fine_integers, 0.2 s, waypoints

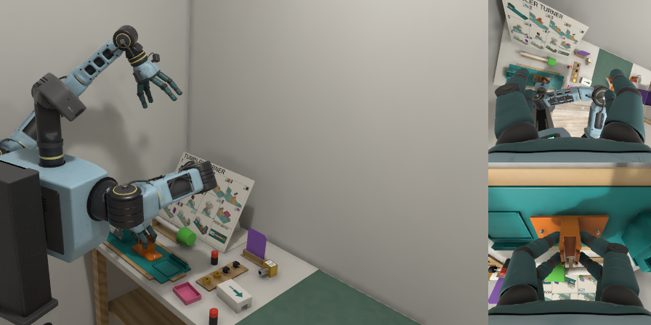R 396 -45 840, 36 -11 -93, 30 95 0, 19, tips 19 -17 130, 19 18 131, -19 18 131, -19 -17 130. L 455 -68 1367, 35 -36 -87, -7 -93 36, 112, tips 19 66 131, 19 -66 131, -19 -66 131, -19 66 131. Base. Camera -724 -929 1697, 85 39 -35, 44 -90 7
39607,-4460,84044,4170,27308,-818,1916,1858,-1713,12986,1857,1822,13063,-1857,1808,13067,-1857,-1730,13038,45469,-6762,136748,27234,6,5135,11170,1857,6610,13104,1857,-6611,13102,-1857,-6611,13103,-1857,6614,13101,0,0,0

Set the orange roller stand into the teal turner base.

39608,-4486,83674,4357,27249,-815,433,1857,592,11833,1857,-1864,10771,-1857,-1885,10773,-1857,1715,10918,45472,-6838,136742,27239,3,5137,11170,1857,6610,13104,1857,-6611,13102,-1857,-6611,13103,-1857,6614,13101,-7,-30,3
